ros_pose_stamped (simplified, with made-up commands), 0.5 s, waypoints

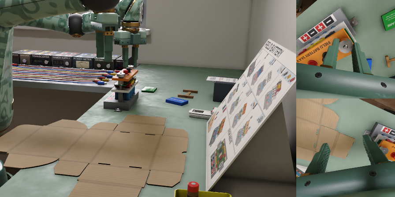R 424 -127 198, 1 0 -100, -13 99 0, 64. L 563 109 128, 0 -1 -100, 95 31 0, 25. Base. Camera 240 -1140 352, 29 92 -26, 96 -29 3
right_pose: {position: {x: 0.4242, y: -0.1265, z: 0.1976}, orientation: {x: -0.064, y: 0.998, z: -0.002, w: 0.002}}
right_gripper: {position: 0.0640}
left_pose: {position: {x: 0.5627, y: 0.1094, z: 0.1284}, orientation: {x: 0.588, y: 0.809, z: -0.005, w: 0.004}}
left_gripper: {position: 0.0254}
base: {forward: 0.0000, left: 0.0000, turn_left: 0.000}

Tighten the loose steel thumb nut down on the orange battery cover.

right_pose: {position: {x: 0.4246, y: -0.1263, z: 0.1973}, orientation: {x: -0.064, y: 0.998, z: -0.002, w: 0.002}}
left_pose: {position: {x: 0.5629, y: 0.1109, z: 0.1279}, orientation: {x: 0.704, y: 0.711, z: -0.004, w: 0.005}}
left_gripper: {position: 0.0000}
base: {forward: 0.0001, left: 0.0001, turn_left: 0.000}
